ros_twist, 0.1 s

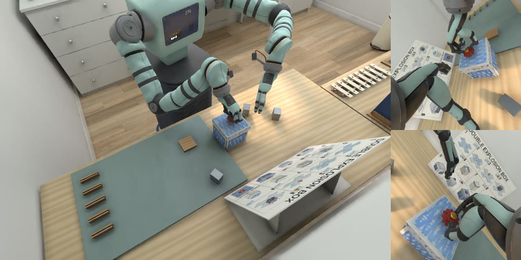R 526 -99 129, 0 0 -100, 100 -7 0, 14, tips 14 20 91, 14 57 92, 5 37 56. L 546 34 154, 0 0 -100, -50 87 0, 81, tips 13 30 90, 18 -108 91, 3 -108 93. Base. Camera 850 -494 740, -49 34 -80, 63 77 -7

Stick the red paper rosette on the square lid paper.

right_twist: {linear: {x: -0.009, y: -0.018, z: -0.040}, angular: {x: 0.00, y: 0.00, z: 0.00}}
right_gripper: {position: 0.011}
right_thumb: {thumb_x: 0.000, thumb_y: 0.000, thumb_z: 0.000}
right_index: {index_x: 0.000, index_y: 0.000, index_z: 0.000}
right_middle: {middle_x: 0.000, middle_y: 0.000, middle_z: 0.000}
left_twist: {linear: {x: 0.000, y: 0.000, z: 0.000}, angular: {x: 0.00, y: 0.00, z: 0.00}}
left_gripper: {position: 0.081}
left_thumb: {thumb_x: 0.000, thumb_y: 0.000, thumb_z: 0.000}
left_index: {index_x: 0.000, index_y: 0.000, index_z: 0.000}
left_middle: {middle_x: 0.000, middle_y: 0.000, middle_z: 0.000}
cmd_vel: {linear: {x: 0.000, y: 0.000}, angular: {z: 0.00}}
